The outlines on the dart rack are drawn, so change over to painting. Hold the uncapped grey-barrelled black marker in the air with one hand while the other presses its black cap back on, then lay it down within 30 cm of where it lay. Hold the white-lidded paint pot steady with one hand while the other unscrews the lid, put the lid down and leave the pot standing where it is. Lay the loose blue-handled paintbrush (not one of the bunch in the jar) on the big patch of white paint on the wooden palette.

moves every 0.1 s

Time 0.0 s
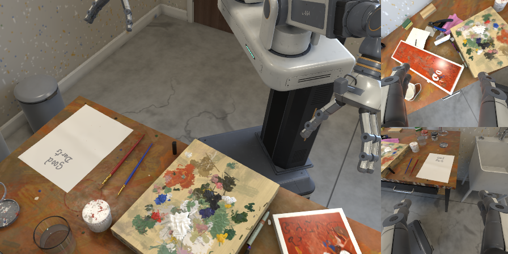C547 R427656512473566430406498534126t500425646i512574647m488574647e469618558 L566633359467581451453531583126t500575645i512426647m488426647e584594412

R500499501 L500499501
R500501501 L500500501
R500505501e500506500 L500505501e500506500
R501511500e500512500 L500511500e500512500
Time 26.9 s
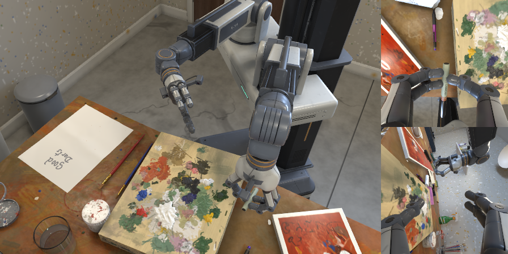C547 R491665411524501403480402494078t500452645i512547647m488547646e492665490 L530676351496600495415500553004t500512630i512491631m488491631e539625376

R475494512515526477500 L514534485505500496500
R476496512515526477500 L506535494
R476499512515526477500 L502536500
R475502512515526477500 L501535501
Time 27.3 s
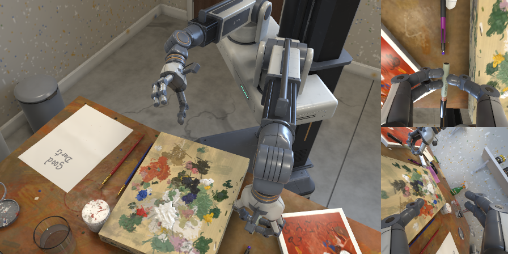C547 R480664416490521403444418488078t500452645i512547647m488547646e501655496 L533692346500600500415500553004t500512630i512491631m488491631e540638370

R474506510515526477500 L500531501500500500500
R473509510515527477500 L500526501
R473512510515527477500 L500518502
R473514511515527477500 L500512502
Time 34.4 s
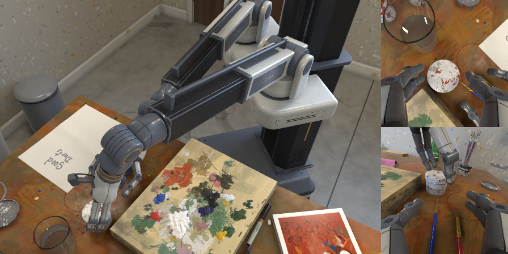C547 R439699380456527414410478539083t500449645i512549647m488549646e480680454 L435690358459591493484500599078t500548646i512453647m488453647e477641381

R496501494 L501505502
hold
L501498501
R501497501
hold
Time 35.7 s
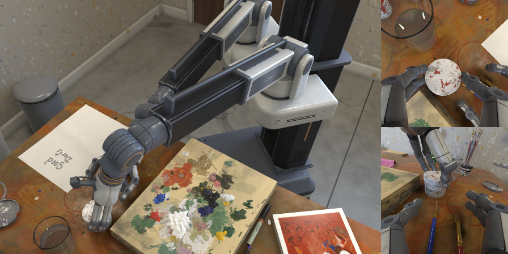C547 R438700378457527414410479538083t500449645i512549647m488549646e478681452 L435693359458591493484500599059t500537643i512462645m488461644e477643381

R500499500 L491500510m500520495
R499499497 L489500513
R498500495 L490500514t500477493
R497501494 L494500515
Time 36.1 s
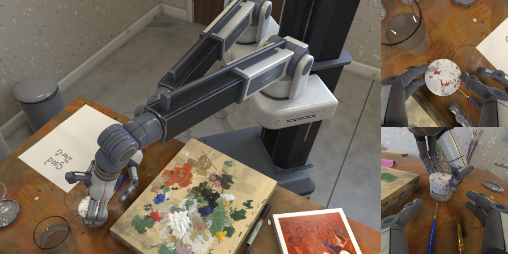C547 R437700377457527414410479538083t500449645i512549647m488549646e478681451 L432693363459591493484500599058t500537642i512462645m488461643e474643385

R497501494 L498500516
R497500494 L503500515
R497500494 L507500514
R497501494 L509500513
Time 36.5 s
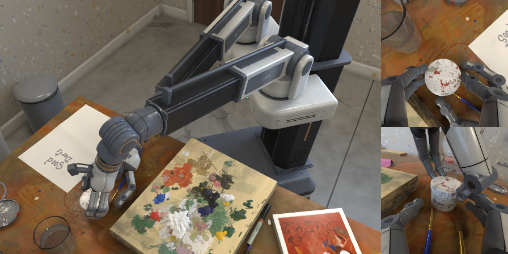C547 R436701374457527414410479538083t500449645i512549647m488549646e476682448 L432693368458591493484500599058t500537642i512462645m488461643e475643390

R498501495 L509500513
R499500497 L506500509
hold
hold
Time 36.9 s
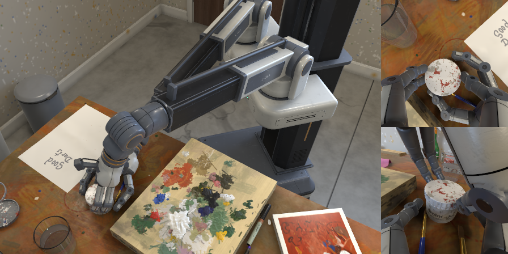C547 R435702372457527414410479538083t500449645i512549647m488549646e475683446 L435693371458591493484500599058t500537642i512462645m488461643e478644393

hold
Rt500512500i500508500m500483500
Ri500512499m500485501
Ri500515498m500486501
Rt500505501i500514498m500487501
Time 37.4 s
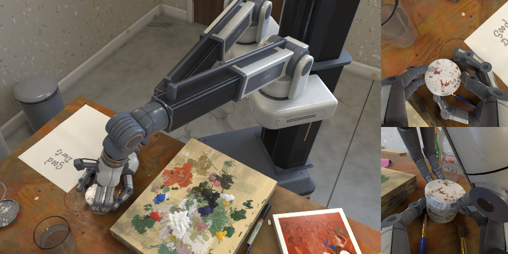C547 R435702372457527414410479538072t500458645i512560646m488535647e475683446 L435693371458591493484500599058t500537642i512462645m488461643e478644393

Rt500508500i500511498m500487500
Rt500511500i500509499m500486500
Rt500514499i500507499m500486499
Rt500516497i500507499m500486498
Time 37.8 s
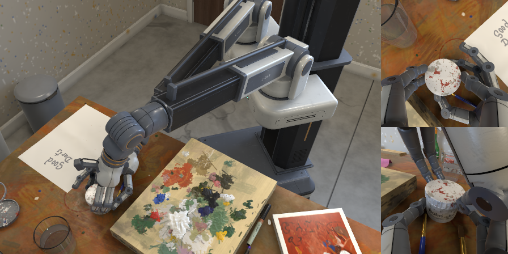C547 R435702372457527414410479538077t500459646i512574644m488533649e475683446 L435693371458591493484500599058t500537642i512462645m488461643e478644393

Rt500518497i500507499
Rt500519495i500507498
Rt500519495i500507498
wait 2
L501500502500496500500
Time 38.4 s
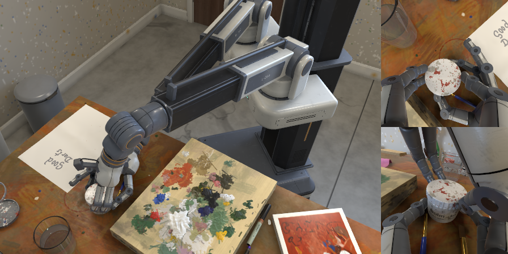C547 R435702372457527414410479539080t500462645i512584641m488535649e475683446 L435693371458591493483500599059t500537642i512462645m488461643e478644393

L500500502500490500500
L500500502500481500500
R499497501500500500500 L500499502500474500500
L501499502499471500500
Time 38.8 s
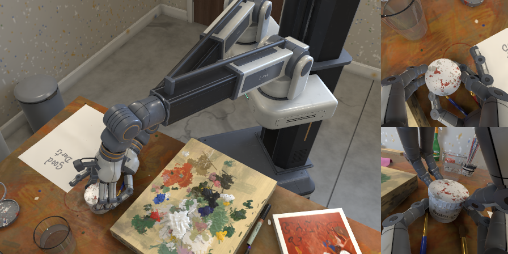C547 R435702372457527414410478538079t500464644i512584641m488538650e475683446 L434693371461591483460500592058t500537642i512462645m488461643e476644398

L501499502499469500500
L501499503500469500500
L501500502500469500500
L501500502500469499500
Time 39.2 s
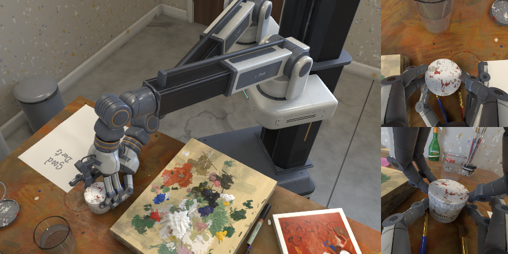C547 R435702372457527414410478538079t500465644i512584641m488538650e475683446 L434693371473590466422500562058t500537642i512462645m488461643e471644406

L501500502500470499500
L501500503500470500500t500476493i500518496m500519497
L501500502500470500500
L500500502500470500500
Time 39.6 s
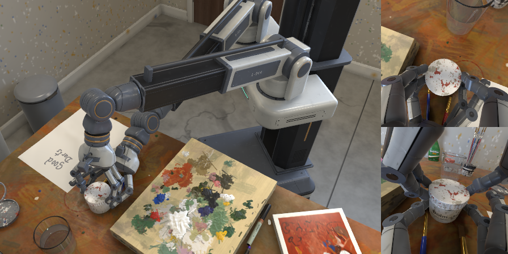C547 R435702372457527414410478538079t500465644i512584641m488538650e475683446 L434693371490591459403500523058t500537642i512462645m488461643e462643410

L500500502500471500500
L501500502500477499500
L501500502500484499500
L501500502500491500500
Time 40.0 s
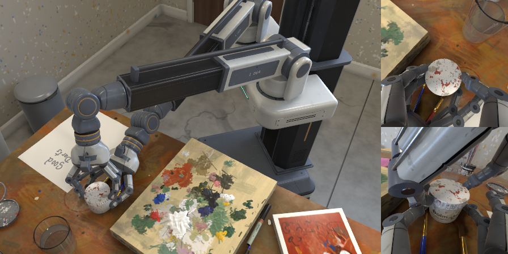C547 R435702372457527414410478538079t500465644i512584641m488538650e475683446 L434693371502590457400500494058t500537642i512462645m488461643e454643411

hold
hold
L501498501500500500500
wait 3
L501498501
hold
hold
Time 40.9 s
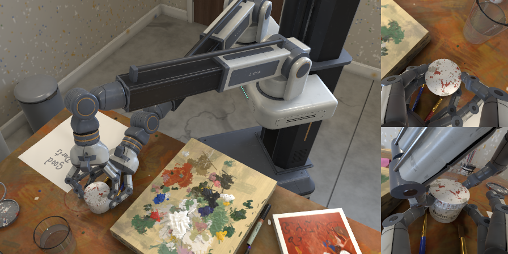C547 R435702372457527414410478538079t500465644i512584641m488538650e475683446 L434693371502591458400499493058t500537642i512462645m488461643e453643410

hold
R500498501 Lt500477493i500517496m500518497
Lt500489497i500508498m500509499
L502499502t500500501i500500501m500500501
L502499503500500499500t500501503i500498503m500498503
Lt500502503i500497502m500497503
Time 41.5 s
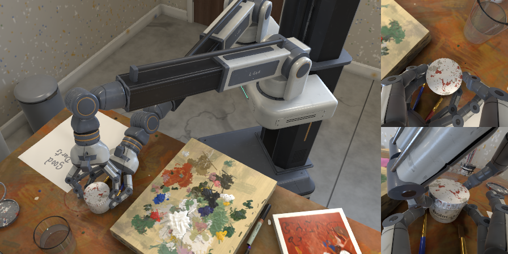C547 R435702372457527414410478538079t500465644i512584641m488538650e475683446 L434693371503591458400500493064t500541644i512461646m488460645e453643411

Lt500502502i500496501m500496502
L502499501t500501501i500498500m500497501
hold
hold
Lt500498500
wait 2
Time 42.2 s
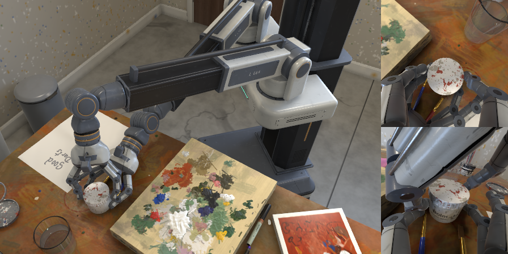C547 R435702372457527414410478538079t500465644i512584641m488538650e475683446 L434693371503591458400500493069t500543645i512458647m488456647e453643411

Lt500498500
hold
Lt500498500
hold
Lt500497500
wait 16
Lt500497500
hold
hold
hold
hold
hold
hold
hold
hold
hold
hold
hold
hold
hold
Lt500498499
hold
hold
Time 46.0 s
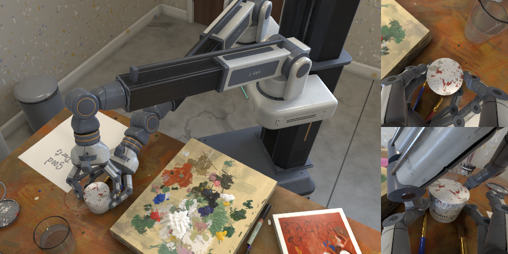C547 R435702372457527414410478538079t500465644i512584641m488538650e475683446 L434693371503591458400500493068t500542645i512458647m488456647e453643411

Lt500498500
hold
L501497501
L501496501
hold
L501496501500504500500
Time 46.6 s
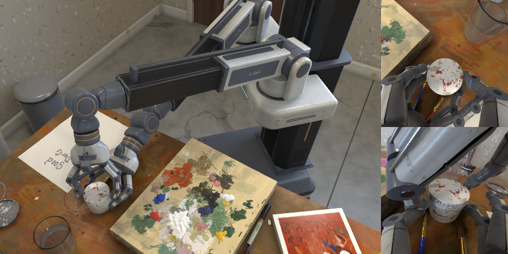C547 R435702372457527414410478538079t500465644i512584641m488538650e475683446 L434693371503591458400500493068t500542645i512458647m488456647e453643411

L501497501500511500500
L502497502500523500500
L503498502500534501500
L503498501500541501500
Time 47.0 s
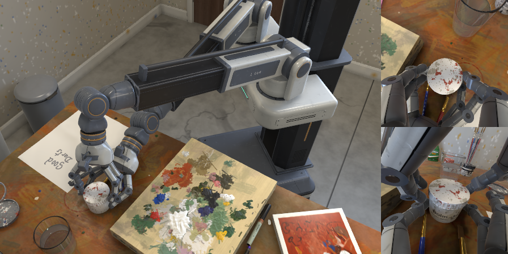C547 R435702372457527414410478538079t500465644i512584641m488538650e475683446 L434693371490591459403500524067t500542645i512458647m488456647e461643411

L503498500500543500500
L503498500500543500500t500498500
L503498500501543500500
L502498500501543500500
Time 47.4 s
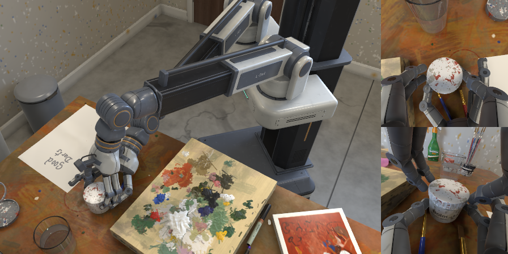C547 R435702372457527414410478538079t500465644i512584641m488538650e475683446 L434693371468591473436501577067t500542645i512458647m488456647e473643404

L502498499500543500500t500499500
L501498499500543501500t500499500
L501498499501543501500t500500501
L501498499501537500500
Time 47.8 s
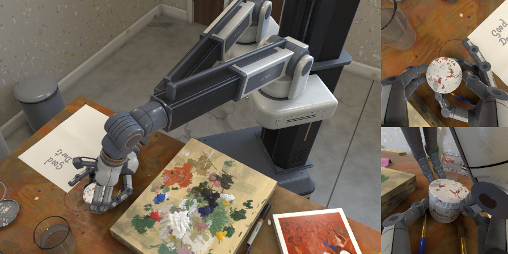C547 R435702372457527414410478538079t500465644i512584641m488538650e475683446 L434692371458591497494500600067t500541645i512458647m488456647e477643391

L501498500500527500500t500501500
L501498501500515500500
L500498502500506500500
Lt500502500i500499500m500499500
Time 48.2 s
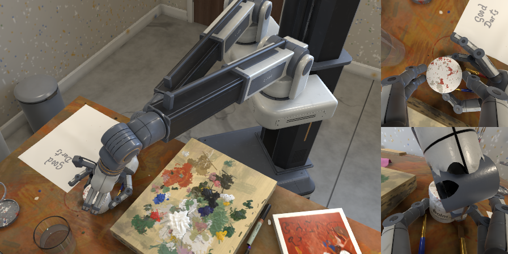C547 R435702372457527414410478538079t500465644i512584641m488538650e475683446 L435692371459591508520500598068t500542645i512458647m488456647e477643384

Lt500504500i500497500m500498500
L501498501t500505500i500496500m500497500
Li500496500
Lt500501500i500500499m500501500
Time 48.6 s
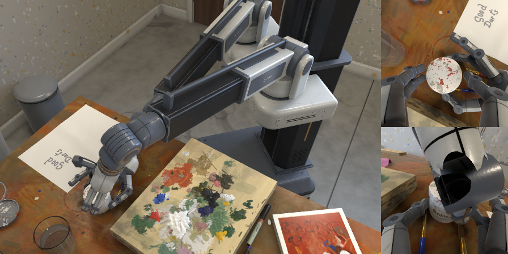C547 R435702372457527414410478538079t500465644i512584641m488538650e475683446 L434693371459591508520500598075t500547645i512455647m488454647e476643384

L500499502t500495495i500505495m500505496
hold
L500500502t500494493i500505493m500505493
L500500502t500495494i500504494m500504494
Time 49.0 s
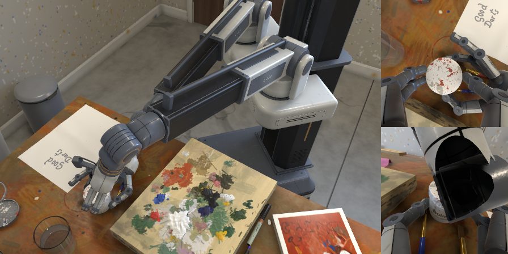C547 R435702372457527414410478538079t500465644i512584641m488538650e475683446 L434693371459591508520500598063t500541639i512461640m488461641e476643384

L500500502t500493498i500503500m500503500
L501499501t500486501i500510502m500509502
L501498501500497500500t500477498i500517500m500517500
L501498502500491500500t500477496i500521497m500520498
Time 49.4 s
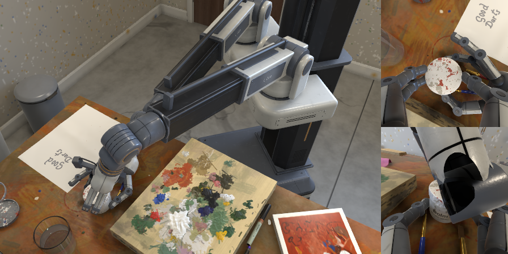C547 R435702372457527414410478538079t500465644i512584641m488538650e475683446 L434693371459591507517500599059t500538641i512461642m488462642e476643385

L501499502500483500500t500476492i500521494m500520495
L500499503500475500500
L500499503500470500500t500476491m500519495
L500499503499468501500
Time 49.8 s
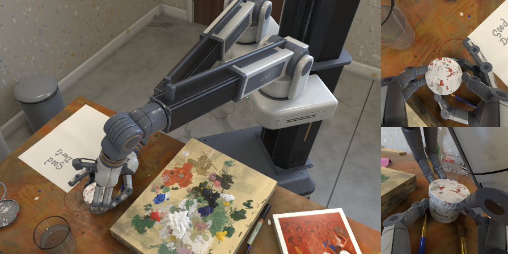C547 R435702372457527414410478538079t500465644i512584641m488538650e475683446 L434693371459591492480500598058t500538640i512462641m488463642e477644392

L500498503499467501500
L500498503500468500500
L500498502500468500500
L500498502500468500500
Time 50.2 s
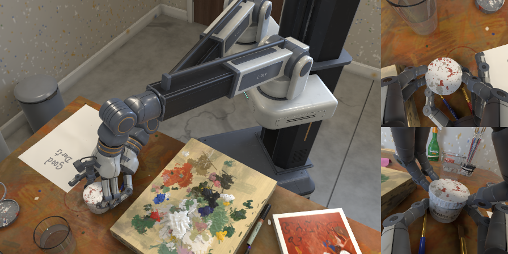C547 R435702372457527414410478538079t500465644i512584641m488538650e475683446 L434693371466591476442500581058t500538640i512462641m488463642e474644403

L500498503499468500500
L500498502499468500500
L500498502500468500500
L500498502500468500500
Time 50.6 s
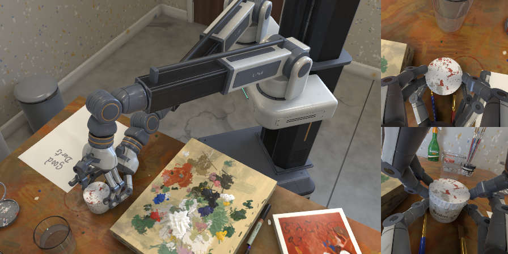C547 R435702372457527414410478538079t500465644i512584641m488538650e475683446 L434693372483591461409500541058t500538640i512462641m488463642e465644409

L500498502500468500500
L499498501499468500500
L499498501499473500500
L500498501500481500500
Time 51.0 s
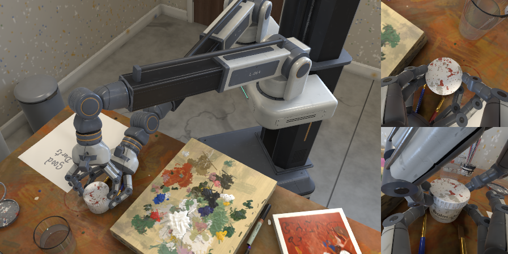C547 R435702372457527414410478538079t500465644i512584641m488538650e475683446 L434693372501590457400501500058t500538640i512462641m488463642e455643411

L501498501500489500500
L501498501500495500500
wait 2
Lt500483495i500513497m500513497
L501497502t500495499i500504499m500504499
